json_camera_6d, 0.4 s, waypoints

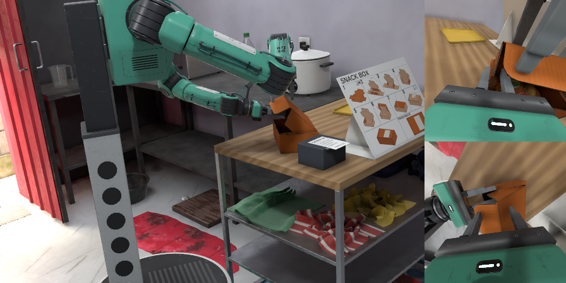R 269 -168 1893, 10 94 32, 99 -10 -3, 64. L 274 -116 1941, 99 12 8, 4 26 -96, 24. Base. Camera 629, -10 -94 -32
{"right": {"position": [0.269, -0.168, 1.893], "rotation": [-0.006, -0.320, 0.947, 0.995, -0.099, -0.027], "gripper": 0.064}, "left": {"position": [0.274, -0.116, 1.941], "rotation": [0.133, -0.958, -0.252, 0.042, 0.260, -0.965], "gripper": 0.024}, "base": [0.000, 0.000, 0.000]}

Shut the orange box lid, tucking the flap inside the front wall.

{"right": {"position": [0.269, -0.168, 1.893], "rotation": [-0.006, -0.320, 0.948, 0.995, -0.099, -0.027], "gripper": 0.064}, "left": {"position": [0.244, -0.133, 1.956], "rotation": [0.189, -0.955, -0.230, 0.020, 0.237, -0.971], "gripper": 0.024}, "base": [0.000, 0.000, -0.001]}
